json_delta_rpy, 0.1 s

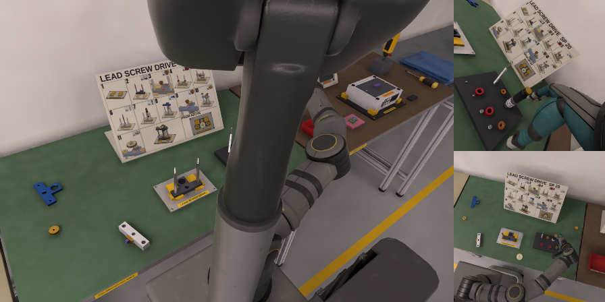R 432 -407 129, 0 0 -100, 97 26 0, 74, tips 13 -3 105, 20 82 107, 5 85 105. Base. Camera -170 282 788, 57 -49 -66, -59 -80 9

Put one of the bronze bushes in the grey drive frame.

{"arm": {"position": {"x": 0.8, "y": -0.1, "z": -15.3}, "grip": 0.69, "index": {"index_x": 0.5, "index_y": -1.2, "index_z": -0.1}, "middle": {"middle_x": 0.0, "middle_y": -3.3, "middle_z": 0.0}}}
